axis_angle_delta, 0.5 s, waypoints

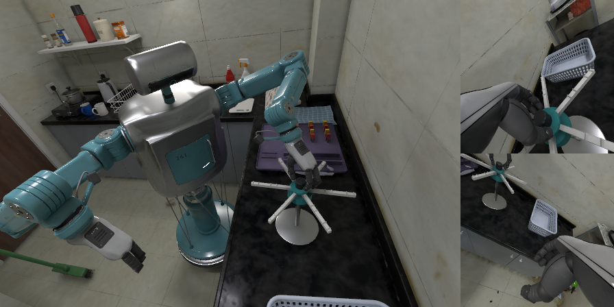R 489 -309 312, -24 -9 -97, 84 47 -26, 52, tips 15 14 124, 21 80 125, 4 80 125. L 559 195 255, 0 0 -100, -100 -2 0, 39, tips 18 -20 124, 24 -74 126, 6 -74 125. Base. Camera 856 -187 766, -69 36 -62, 56 82 -14

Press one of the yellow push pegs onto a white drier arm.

right position: 0.0 0.0 0.0; gripper: 5.1; thumb: 0.0 0.0 0.0; index: 0.0 0.0 0.0; middle: 0.0 0.0 0.0
left position: 0.0 0.0 1.4; gripper: 4.5; thumb: -0.2 0.2 0.0; index: 0.0 -0.3 0.0; middle: 0.1 -0.3 0.0
base: -0.1 0.0 0.0
